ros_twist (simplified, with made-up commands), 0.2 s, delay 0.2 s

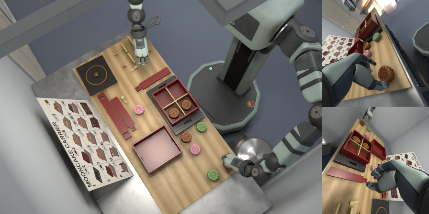R 443 -220 176, 0 0 -100, 61 79 0, 18, tips 13 24 104, 18 55 105, 4 55 105, -10 56 102. L 485 342 60, 1 0 -100, -20 98 0, 38, tips 13 -5 104, 13 -75 105, 5 -36 62, -9 -34 55. Base. Camera 806 310 1351, -21 -26 -94, -72 69 -3

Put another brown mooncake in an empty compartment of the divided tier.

right_twist: {linear: {x: 0.000, y: 0.000, z: 0.000}, angular: {x: 0.00, y: 0.00, z: 0.00}}
right_gripper: {position: 0.018}
right_thumb: {thumb_x: 0.000, thumb_y: 0.000, thumb_z: 0.000}
right_index: {index_x: 0.000, index_y: 0.000, index_z: 0.000}
right_middle: {middle_x: 0.000, middle_y: 0.000, middle_z: 0.000}
right_ring: {ring_x: 0.000, ring_y: 0.000, ring_z: 0.000}
left_twist: {linear: {x: -0.001, y: 0.001, z: -0.040}, angular: {x: 0.00, y: 0.00, z: 0.00}}
left_gripper: {position: 0.038}
left_thumb: {thumb_x: 0.000, thumb_y: 0.000, thumb_z: 0.000}
left_index: {index_x: 0.000, index_y: 0.000, index_z: 0.000}
left_middle: {middle_x: 0.000, middle_y: 0.000, middle_z: 0.000}
left_ring: {ring_x: 0.000, ring_y: 0.000, ring_z: 0.000}
cmd_vel: {linear: {x: 0.000, y: 0.000}, angular: {z: 0.00}}
